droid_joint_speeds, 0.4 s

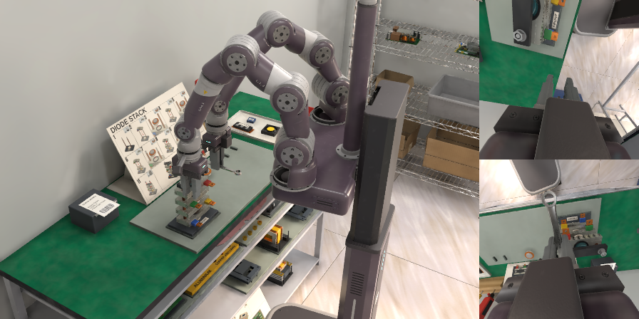R joints -45 26 20 99 1 35 -128, 342 93 231, 0 1 -100, 13 99 2, 13. L joints 12 7 34 113 -2 26 -106, 352 256 228, -1 1 -100, -99 11 1, 25. Torso joints 832. Base. Camera -354 1568 1324, 32 -77 -55, -92 -39 0

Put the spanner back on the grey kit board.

[0.57, -0.10, 0.01, 0.34, -0.01, -0.25, 0.31, 1.00, -0.51, -0.02, -0.03, -0.29, 0.03, 0.34, -1.56, 0.74, 0.009, 0.000, 0.000, 0.000]
